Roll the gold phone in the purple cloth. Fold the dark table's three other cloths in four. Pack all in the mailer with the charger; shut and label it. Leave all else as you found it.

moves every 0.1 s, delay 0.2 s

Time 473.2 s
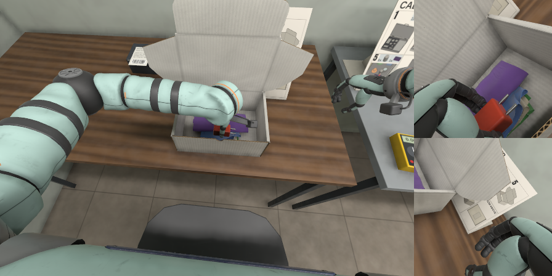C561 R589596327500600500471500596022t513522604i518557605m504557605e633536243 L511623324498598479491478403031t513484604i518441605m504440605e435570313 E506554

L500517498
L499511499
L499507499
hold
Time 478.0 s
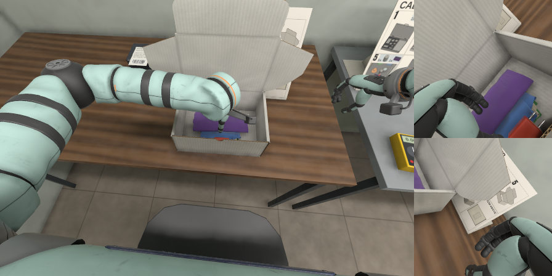C561 R589596327500600500471500596022t513522604i518557605m504557605e633536243 L508610325498599486484486402042t513488604i518433605m503433605e429562314 E506554

L491487502502502500500
L495494501
hold
hold
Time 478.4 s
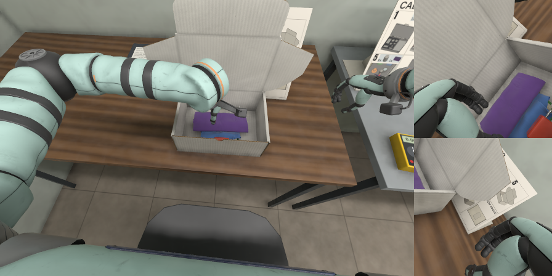C561 R589596327500600500471500596022t513522604i518557605m504557605e633536243 L504605327498600490481490402042t513488604i518433605m503433605e425558314 E506554

L499498499
hold
Lt513495501i500491500m500497501
Lt535476494i502473495m500483502
Lt545457481i503460488m500464498
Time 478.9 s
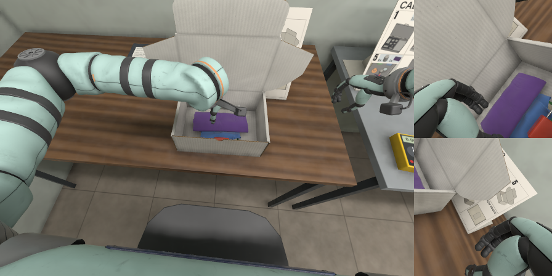C561 R589596327500600500471500596022t513522604i518557605m504557605e633536243 L504604327498599490481490402042t513488604i518433605m503433605e425558314 E506554

Lt533443467i504457478m500448485
Lt506444461i503473483
Lt489460471i502485487
Lt486478484i501497497m500492493
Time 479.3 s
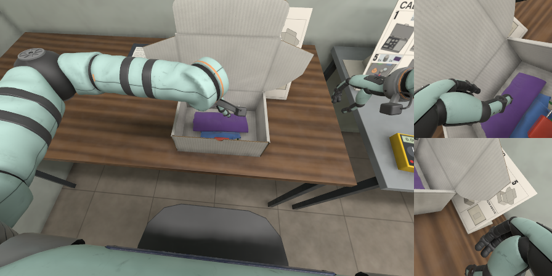C561 R589596327500600500471500596022t513522604i518557605m504557605e633536243 L504604327498599490481490402037t562434577i521386588m503383597e425558314 E506554

Lt494494497i501503503m500501501
Lt495505507i501510509m501541515
Lt491513514i502519514m501581498
Lt483517515i502517512m501583465
